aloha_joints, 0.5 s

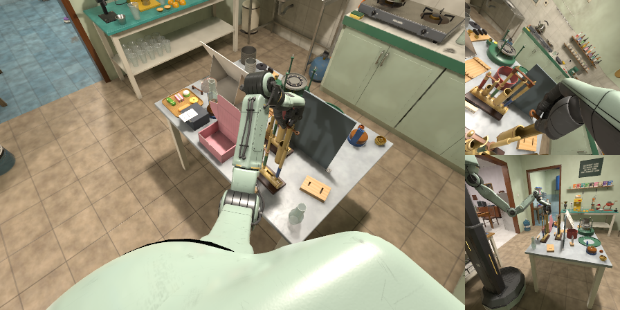R joints 50 34 92 -34 -97 26, 411 -565 352, -19 -6 -98, -4 -100 7, 3, tips 19 44 148, 31 65 150, 8 67 149, -13 52 68. Torso joints 765. Base. Head -39 55. Camera 86 -45 974, 45 -36 -82, -63 -78 0
[0.871, 0.593, 1.602, -0.587, -1.688, 0.455, 0.02, 0.019, 0.044, 0.148, 0.031, 0.065, 0.150, 0.008, 0.067, 0.149, -0.013, 0.052, 0.068, 0.765, 0.000, 0.000, 0.000, -0.680, 0.961]

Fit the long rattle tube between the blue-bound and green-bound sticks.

[0.854, 0.532, 1.701, -0.571, -1.716, 0.422, 0.00, 0.022, 0.064, 0.141, 0.029, 0.056, 0.146, 0.008, 0.059, 0.145, -0.013, 0.052, 0.068, 0.765, 0.000, 0.000, 0.000, -0.680, 0.961]
